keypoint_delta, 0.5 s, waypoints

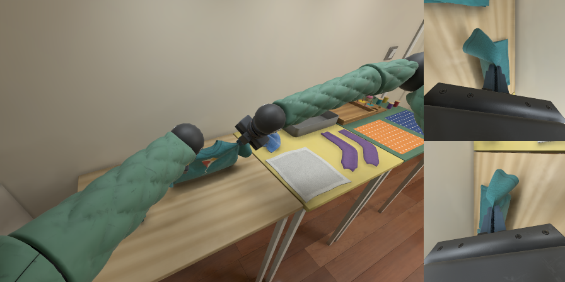R 115 459 613, -26 80 54, 65 56 -51, 3. L -114 458 501, -26 80 54, 1 -56 83, 3. Base. Camera 1464, 0 60 80, 100 -1 0

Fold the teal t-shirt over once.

R518537464500497502495493508 L518537465497498501496494509 B500500500
